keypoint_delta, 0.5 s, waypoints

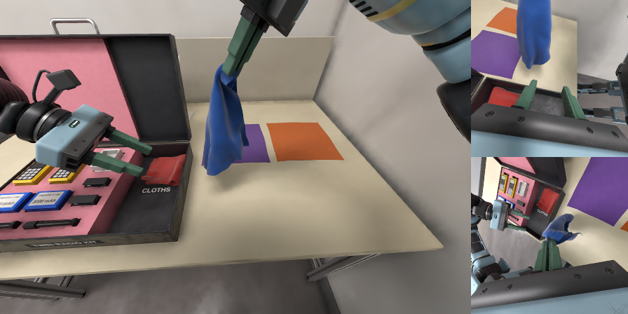R -5 78 286, -48 88 -2, 67 38 64, 2. L -193 228 222, 76 65 6, 7 1 -100, 49. Base. Head 0 45. Camera 420, 0 71 71, 100 0 0

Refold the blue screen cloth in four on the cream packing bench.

R502499499503502510503501493 L500500500 B500500500
